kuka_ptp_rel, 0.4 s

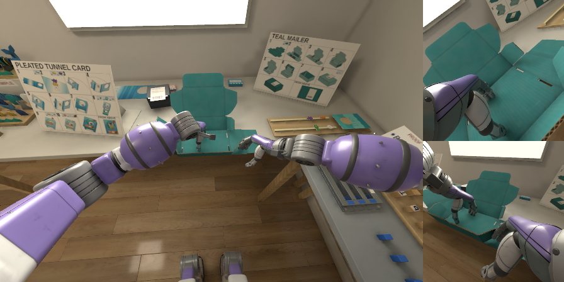R joints 71 69 -83 120 35 -28 75, 423 -155 851, -6 47 -88, 99 12 0, 65, tips 15 6 124, 20 86 125, 4 87 126, -12 87 122. L joints 68 23 -65 94 23 -72 50, 526 17 819, -5 1 -100, -97 22 5, 64, tips 15 -7 124, 20 -86 125, 4 -85 125, -12 -87 122. Torso joints 452. Base. Camera 148 -5 1329, 59 -4 -80, -7 -100 0

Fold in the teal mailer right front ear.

R: PTP_REL {A1 -1.65, A2 -7.29, A3 2.48, A4 2.10, A5 -6.26, A6 -8.70, A7 6.31}
R: GRIP(65.4)
L: PTP_REL {A1 0.03, A2 -0.03, A3 0.01, A4 -0.05, A5 0.02, A6 0.00, A7 -0.02}
L: GRIP(70.3)
L: SET_middle({middle_x -1.0, middle_y -2.0, middle_z 0.0})
